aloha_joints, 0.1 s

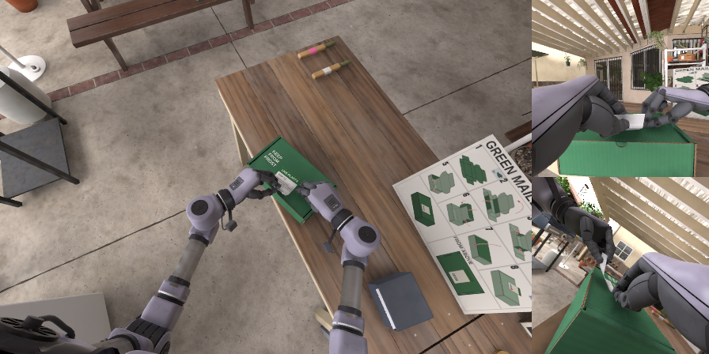R joints -2 -3 78 -96 55 81, 469 -17 86, 37 56 -74, 41 62 67, 0, tips 15 47 122, 21 54 127, 5 50 125, -12 41 59, -27 39 54. L joints -13 -1 90 -86 39 113, 448 63 123, 35 -73 -58, -81 6 -58, 0, tips 15 -37 125, 21 -52 126, 5 -52 126, -11 -40 66, -27 -38 59. Torso joints 683. Base. Camera 213 17 811, 35 11 -93, 31 -95 0
[-0.227, -0.016, 1.576, -1.494, 0.677, 1.978, 0.00, 0.015, -0.037, 0.125, 0.021, -0.052, 0.126, 0.005, -0.052, 0.126, -0.011, -0.040, 0.066, -0.027, -0.038, 0.059, -0.036, -0.047, 1.369, -1.680, 0.951, 1.412, 0.00, 0.015, 0.047, 0.122, 0.021, 0.054, 0.127, 0.005, 0.050, 0.125, -0.012, 0.041, 0.059, -0.027, 0.039, 0.054, 0.683, 0.000, 0.000, 0.000]

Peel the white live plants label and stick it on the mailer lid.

[-0.229, -0.014, 1.579, -1.495, 0.676, 1.980, 0.00, 0.015, -0.043, 0.125, 0.020, -0.051, 0.126, 0.005, -0.050, 0.126, -0.011, -0.040, 0.066, -0.027, -0.037, 0.059, -0.035, -0.051, 1.358, -1.684, 0.949, 1.405, 0.00, 0.016, 0.053, 0.120, 0.020, 0.045, 0.123, 0.005, 0.044, 0.122, -0.012, 0.042, 0.058, -0.027, 0.039, 0.053, 0.683, 0.000, 0.000, 0.000]
